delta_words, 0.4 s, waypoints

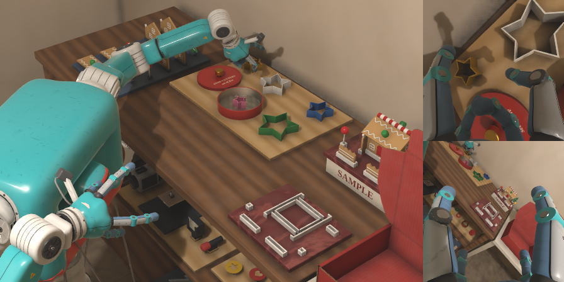R -193 880 1024, 58 28 76, 78 5 -62, 126, tips 0 -73 123, 72 0 123, 0 72 123, -72 0 123. L 81 1134 1971, 39 86 34, 65 0 -76, 50, tips 0 31 123, 73 0 123, 0 -32 123, 17 0 79. Camera 1204, -2 59 81, 100 3 0

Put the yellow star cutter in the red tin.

R right 0 tipaway 0 L right 16 down 7 away 72 tipaway 2 ccw 2 tipright 1 open 1m500500500r500500500
